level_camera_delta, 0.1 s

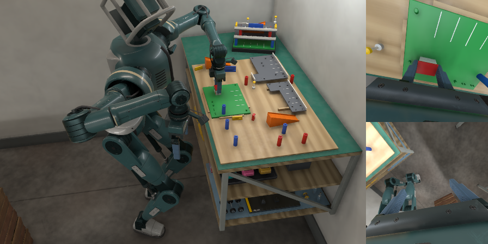R -41 814 823, 0 100 0, -22 0 -98, 110. L 135 1022 1426, 0 100 -1, 14 -1 -99, 45. Base. Camera 1071, -3 66 75, 100 4 0

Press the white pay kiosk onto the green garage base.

R501500500500500500500 L500508501501500500490 B500500500
